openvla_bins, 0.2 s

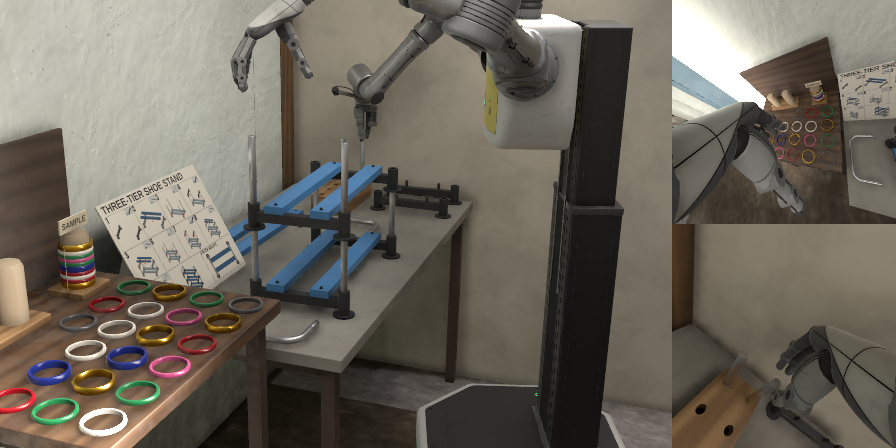R 89 -296 2854, -1 95 31, 24 -30 92, 31, tips 15 27 134, 26 74 135, 6 75 135, -11 44 71. L -113 -271 1580, 14 93 34, 96 -21 19, 104, tips 9 10 133, 25 -112 135, 6 -113 135, -11 -113 131. Base. Camera 809, 0 -95 -31

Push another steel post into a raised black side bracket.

127 149 134 128 128 128 77 128 128 128 128 128 128 128 128 128 128 128 128 128 128 128 128 128 128 255 128 128 128 128 128 128 128 128 128 128 128 128 128 128 128
